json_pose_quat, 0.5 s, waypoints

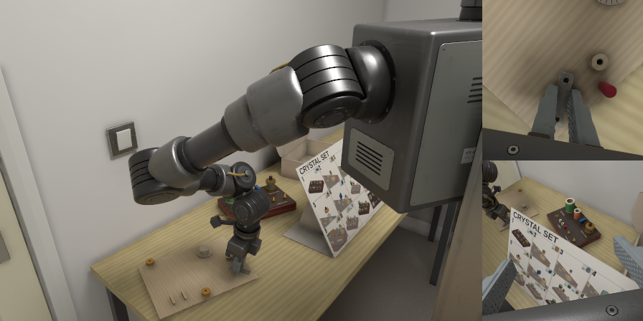R 494 -161 401, 25 80 -54, 97 -21 14, 110. L 342 336 22, 15 15 -98, 72 -69 0, 13. Base. Camera -420 532 709, 87 -25 -42, -29 -96 -3
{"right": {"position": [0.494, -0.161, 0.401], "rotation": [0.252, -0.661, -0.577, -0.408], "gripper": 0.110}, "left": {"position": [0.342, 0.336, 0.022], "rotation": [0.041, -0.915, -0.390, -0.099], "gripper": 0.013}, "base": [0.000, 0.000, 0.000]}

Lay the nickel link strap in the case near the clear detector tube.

{"right": {"position": [0.493, -0.161, 0.401]}, "left": {"position": [0.351, 0.344, 0.065], "rotation": [0.035, -0.931, -0.349, -0.102], "gripper": 0.009}}
